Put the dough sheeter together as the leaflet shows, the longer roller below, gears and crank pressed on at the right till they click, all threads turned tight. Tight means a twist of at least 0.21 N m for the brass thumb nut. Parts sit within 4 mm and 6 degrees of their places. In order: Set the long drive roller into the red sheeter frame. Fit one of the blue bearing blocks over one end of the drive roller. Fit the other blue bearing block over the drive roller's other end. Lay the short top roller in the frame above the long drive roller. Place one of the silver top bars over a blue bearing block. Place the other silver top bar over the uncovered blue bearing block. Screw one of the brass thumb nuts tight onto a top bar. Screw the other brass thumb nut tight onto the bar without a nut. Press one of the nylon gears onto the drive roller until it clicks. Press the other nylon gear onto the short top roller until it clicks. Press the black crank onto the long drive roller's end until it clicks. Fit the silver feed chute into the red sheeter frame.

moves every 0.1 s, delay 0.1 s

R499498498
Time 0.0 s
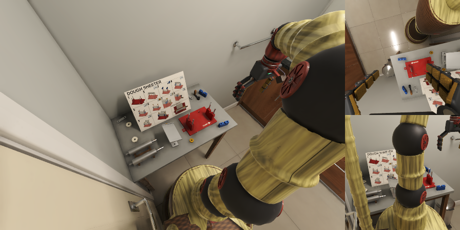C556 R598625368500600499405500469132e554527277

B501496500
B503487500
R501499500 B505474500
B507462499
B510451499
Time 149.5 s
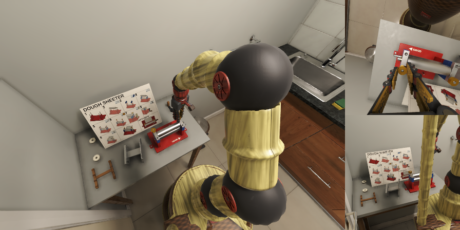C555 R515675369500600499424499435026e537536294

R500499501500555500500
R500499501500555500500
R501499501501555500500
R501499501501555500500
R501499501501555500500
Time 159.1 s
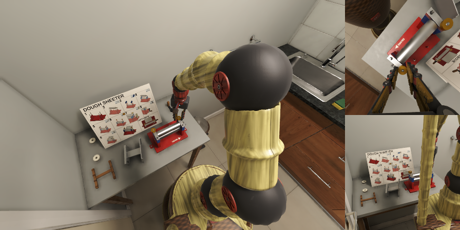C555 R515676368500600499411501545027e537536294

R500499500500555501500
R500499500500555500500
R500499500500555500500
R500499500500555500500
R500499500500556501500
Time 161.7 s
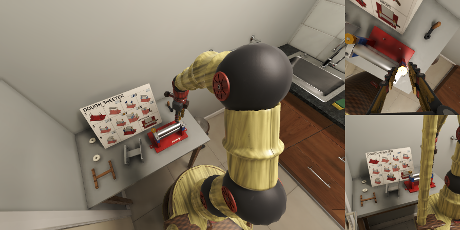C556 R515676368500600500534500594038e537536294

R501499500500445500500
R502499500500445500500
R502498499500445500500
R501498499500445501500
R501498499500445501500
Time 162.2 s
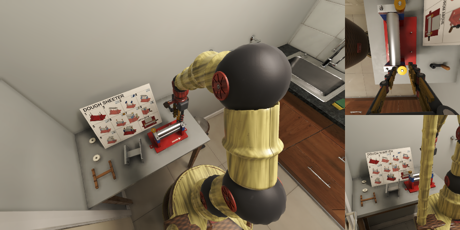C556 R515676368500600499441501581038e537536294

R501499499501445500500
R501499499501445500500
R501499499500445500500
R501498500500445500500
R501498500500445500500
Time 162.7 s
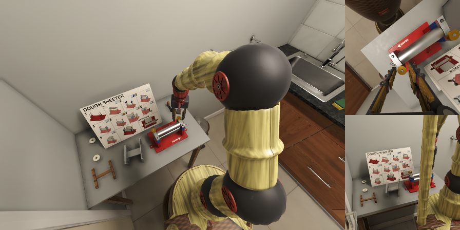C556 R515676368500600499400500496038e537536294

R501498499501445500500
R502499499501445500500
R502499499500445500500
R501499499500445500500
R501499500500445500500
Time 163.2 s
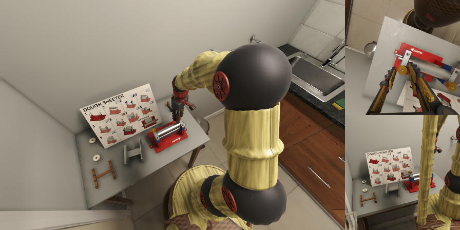C556 R515676368500600499448499415038e537536294

R501499499500445500500
R501498499501445500500
R501498499501445501500
R501498499500445501500
R501499499500445500500
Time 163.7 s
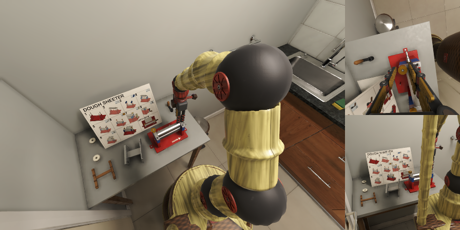C556 R515676368500600499541500409038e537536294

R501499500501445500500
R501499499501445500500
R501498499500445500500
R501498499500446500500
R501498500500463500500
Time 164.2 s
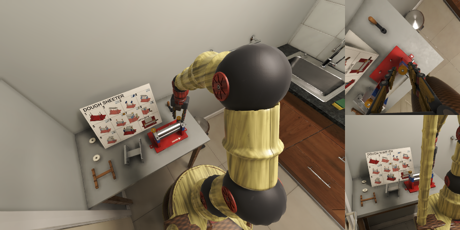C556 R515676368500600499599500484038e537536294

R501499499500484500500
hold
hold
R502498499500500501484
hold
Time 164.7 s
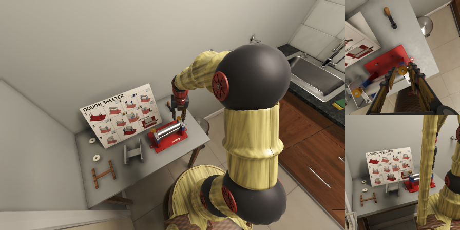C556 R515676368500600499600500507038e537537294

hold
hold
hold
hold
hold
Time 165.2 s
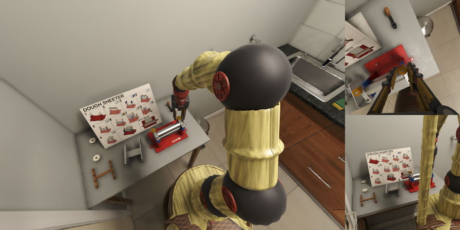C556 R515676368500600499600501508028e537536294

hold
R500499499500502500500
R500499499500518500492
R500499499500538500500
R500499499500551500500
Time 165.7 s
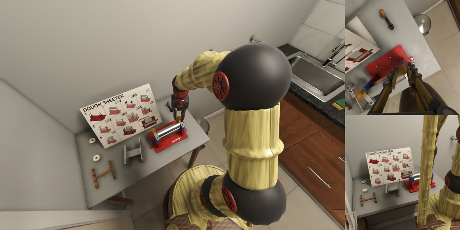C556 R515676368500600499598500483027e537536294

R500499499500555500500
R500499499500556500500
R500499499500556500504
R500499500500555500500
R500499500500555500500
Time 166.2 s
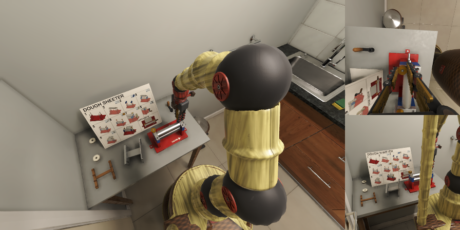C556 R515676368500600499550499413026e537536294

R500499500500556500500
R500499500500556501500
R500499500500556501500
R500499500500555501500
R500499500500555501500
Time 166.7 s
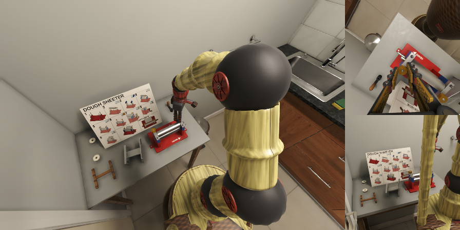C555 R515676368500600499456500410026e537536294

R500499500500556501500
R500499500500556501500
R500499500500555501500
R500499500500555501500
R500499500500556501500
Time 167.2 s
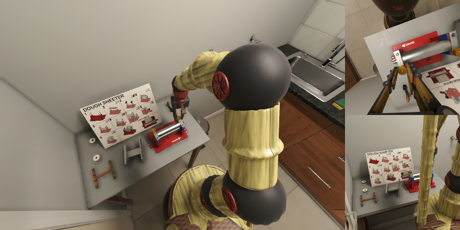C555 R515676368500600499401500486026e537536294

R501499500500556501500
R501499500500556501500
R501499500500555501500
R501499500500555500500
R501499500500555500500
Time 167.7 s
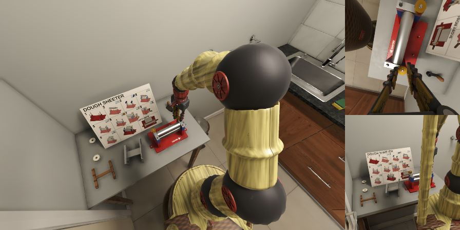C555 R515676368500600499434501575026e537536294

R501499500500555500500
R501499500500555500500
R501499500500555500500
R501499500500555500500
R501499500500555500500
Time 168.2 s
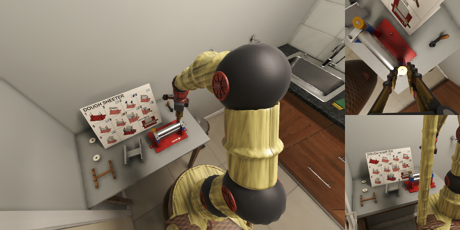C555 R515676369500600499525501597026e537536294

R501499500500555500500
R501499500500553500500
R501499500500537501500
R501499499500517501500
hold
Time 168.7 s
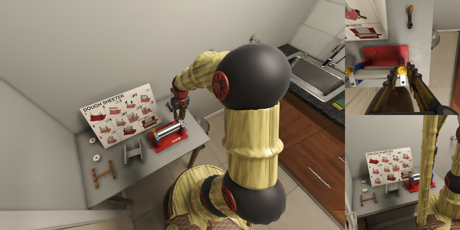C555 R515676369500600499588500548027e537536294

R500499499500500500500
hold
hold
R501499499500500500512
hold
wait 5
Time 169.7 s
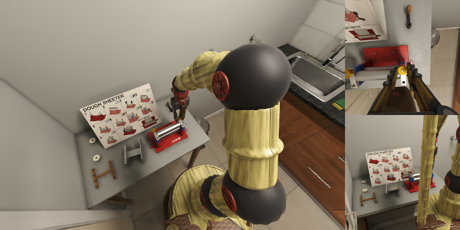C556 R515677368500600499588500547027e537536294

hold
hold
hold
R501498500500498500500
R501498500500482500500
R501499500500461500500
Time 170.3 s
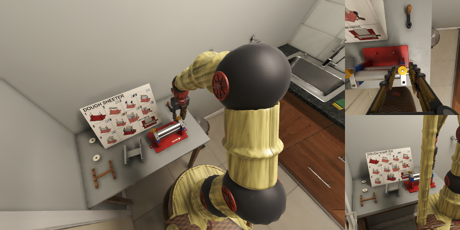C556 R515677368500600499588500548039e537536294

R501499499500448501500
R501498499500444501500
R501498499501444500500
R501498499501444500500
R501499499500444500500
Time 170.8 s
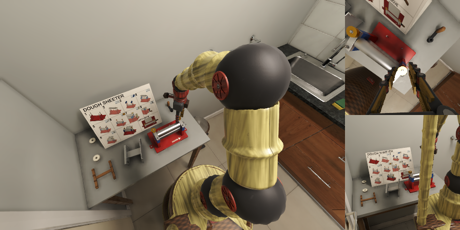C556 R515677368500600499522501597039e537536294

R501499499500444500500
R501499499500444500500
R501498499500444500500
R502498500500444501500
R501499500500444501500
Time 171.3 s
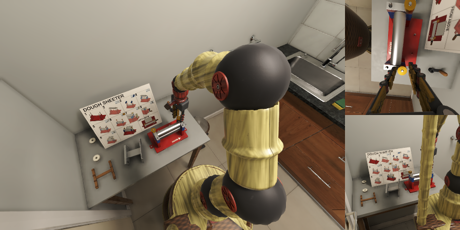C556 R515677368500600499430501572039e537536294

R501499499501444500500
R501499499501443500500
R501498499500443500500
R502498499500444500500
R501499500501444500500
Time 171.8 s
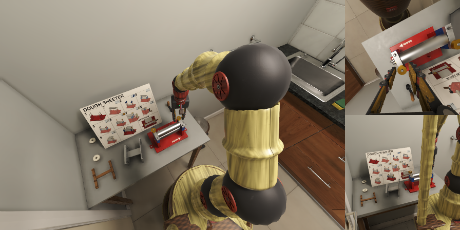C556 R515677368500600499402500479039e537537294

R501499499501444500500
R501499499500444500500
R501498499500444500500
R501498500500444500500
R501498499501444500500
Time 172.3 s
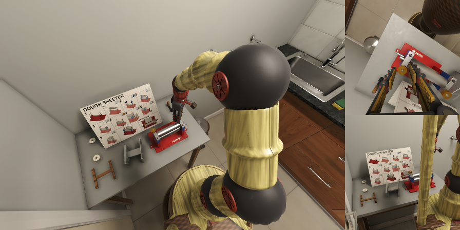C556 R515677368500600499464499407039e537537294

R501499499501444500500
R501499499500446500500
R501499499500462500500
R501498500500483501500
hold
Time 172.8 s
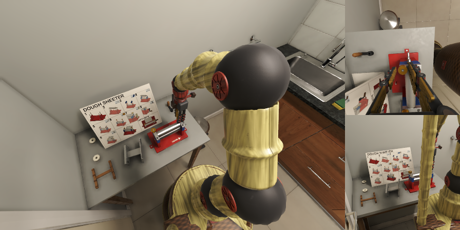C556 R515677368500600499552499414039e537537294

R502498499
R502499499500500500462
hold
hold
hold
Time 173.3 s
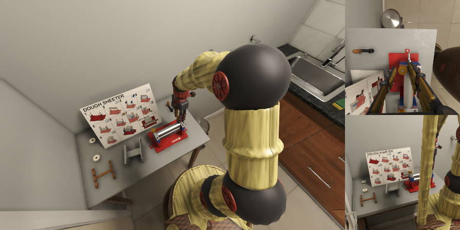C556 R515677368500600499555499416039e537537294

hold
hold
hold
hold
R500498500501502500500
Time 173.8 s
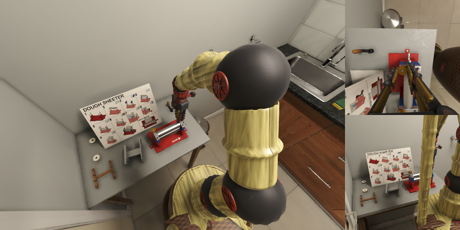C556 R515677368500600499554499416027e537537294

R500498500500517500500
R500498500500537500500
R500498500500549500500
R500498500500552500500
R500498500500553500500
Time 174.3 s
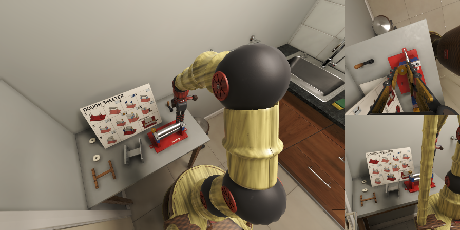C556 R515677368500600499506499400026e537537294

R500498500500554500500
R500498500500554500500
R500498500499553500500
R500498500499553500500
R500498500500553501500
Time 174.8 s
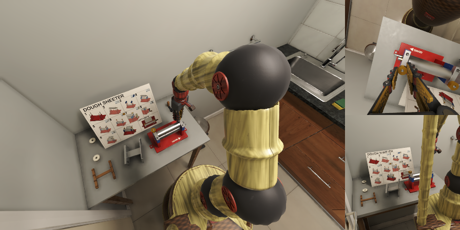C556 R515677368500600499430500429026e537537294

R500498500500553501500
R500498500500553501500
R500498500500553500500
R500498500500553500500
R501498500500554500500
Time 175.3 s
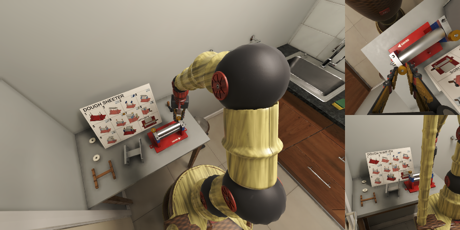C556 R515677368500600499401500514026e536537294

R501498500500554500500
R501498500500553500500
R501498500500552500500
R500498500500544500500
R500498500500533500500
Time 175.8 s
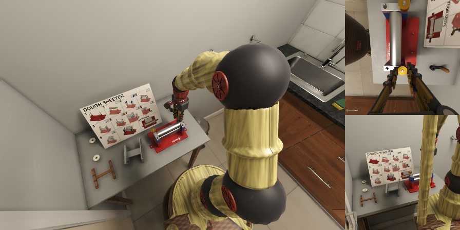C556 R515677368500600499452501588026e537537294

R500498500500526500500
R501498500500524500500
R501498500500525500500
R500498500500525500500
R500498500500518500500
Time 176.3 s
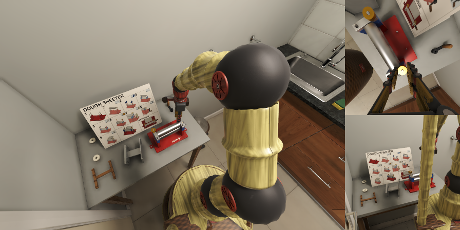C556 R515677368500600499499501600026e537537294

hold
R501499499500500500500
hold
hold
hold
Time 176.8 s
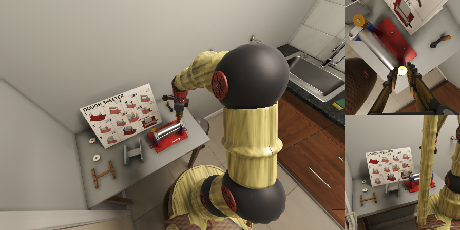C556 R515677368501600499512501599026e537537295

hold
R501499499500499500512
hold
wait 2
R501498499
hold
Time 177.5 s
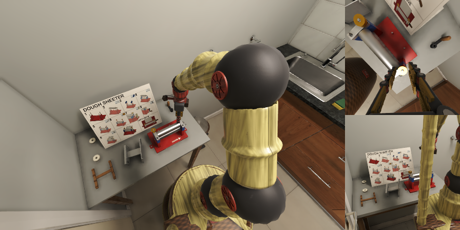C556 R515677368501600499511501599038e537537294

R501498499500499500500
R501499499500485500500
R501499500500469501500
R501498500500472501500
R501498499500487500500
hold
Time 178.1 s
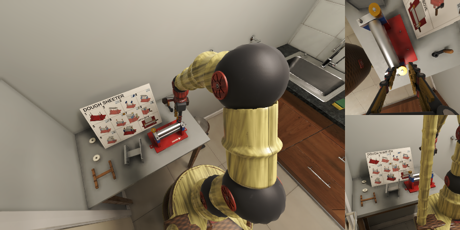C556 R515677368500600499481501598038e537537295

R501499499
R501499500500500500462
hold
hold
R502498499
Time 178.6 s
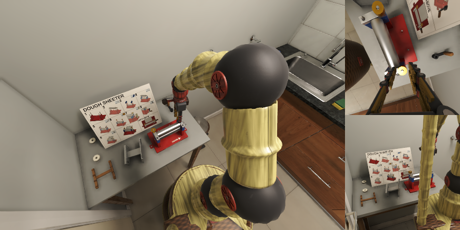C556 R515677368501600499479502598038e536537295

hold
hold
hold
hold
hold
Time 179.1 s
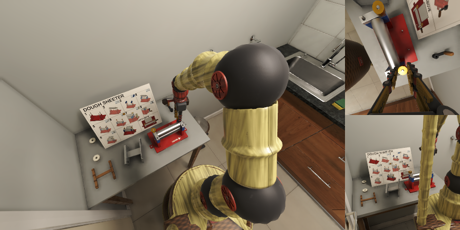C556 R515677368501600498479502598027e537537295

R501498500501505501500
R501498500501511501500
R501498500500516500500
R501498500500518499500
R502498500500518500500
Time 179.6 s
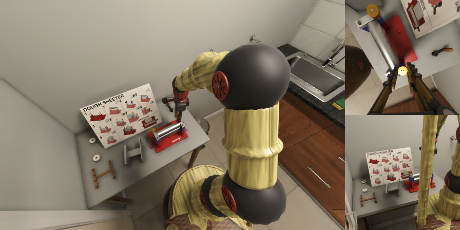C555 R515677368500600499491501600026e537537295

R502498500500517500500
R503498499500512500500
hold
R503498499
hold
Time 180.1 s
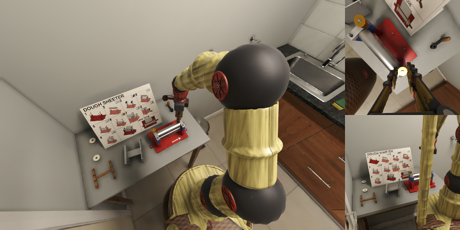C556 R515677368500600499511501599026e537537294

R501498499500500500500
hold
hold
hold
R502498499500500500526
R502498499500501500500
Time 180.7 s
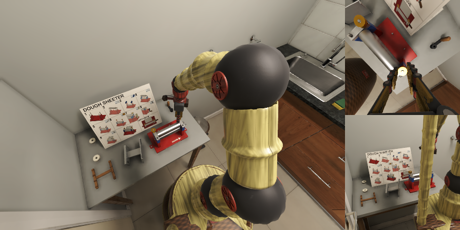C556 R514677368500600499511501599026e537537294

R503497499500502500500
R503497499500502500500
hold
hold
hold
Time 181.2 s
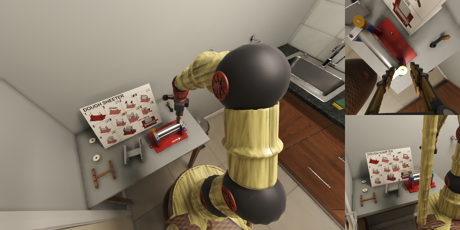C556 R515677368500600499513501599052e537537294

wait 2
R501498499
hold
R500491499
R498481498500499500500
R486474493500495500500
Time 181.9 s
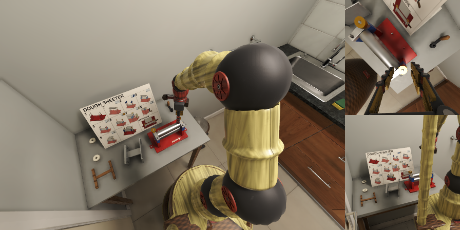C556 R515675368500600499513501599052e537536293

R469475487500489500500
R454481482500485500500
R447488479500484500500
R445494478500484501500
R445498478499484501500
